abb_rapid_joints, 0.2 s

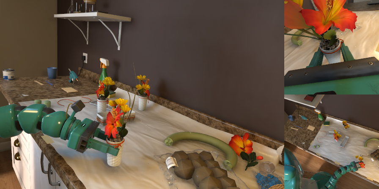R joints -30 4 4 28 -31 -19 -145, 728 -1 79, 97 0 -26, 0 -100 0, 46. Torso joints 752. Camera 823 -552 380, -6 97 -25, 99 9 9
MoveAbsJ [-30.3,3.7,3.9,27.5,-31.1,-18.7,-145.2], vmax, fine, tool0;
g_MoveTo 46.0;
Set_torso [752.5];

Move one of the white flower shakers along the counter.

MoveAbsJ [-30.6,3.6,4.1,27.2,-31.7,-18.5,-144.9], vmax, fine, tool0;
g_MoveTo 35.0;
